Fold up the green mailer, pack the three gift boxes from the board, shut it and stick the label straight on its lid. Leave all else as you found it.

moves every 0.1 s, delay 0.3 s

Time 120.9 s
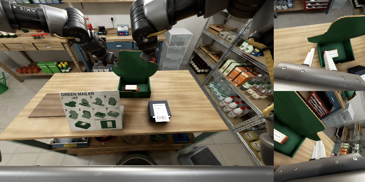C549 R518565382523568570545429554000e551490311 L458582382524585546590498456033e396502311 E500549

R478490525514484491500 L484501519504541491500
R481493525513485492500e500512509 L484503519503537492500
R482495523512487493500e507517514 L486503517503533492500
R487496518509490495500e509516513 L490503513502526494500
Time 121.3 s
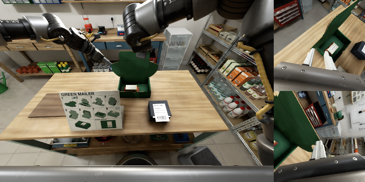C549 R508559391514552584518415549000e545491311 L451580388556578530550498413033e383514311 E500549

R493498510505494498500 L495502506501515497500
R498499503 L499500501501505499500
R499498498501499500500
L500499498500500500500
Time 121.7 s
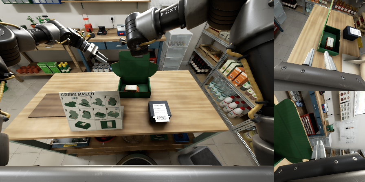C549 R500557400503536593501407536000e546497315 L444581395571570502504498400033e394524320 E500549

hold
hold
R501501501
hold
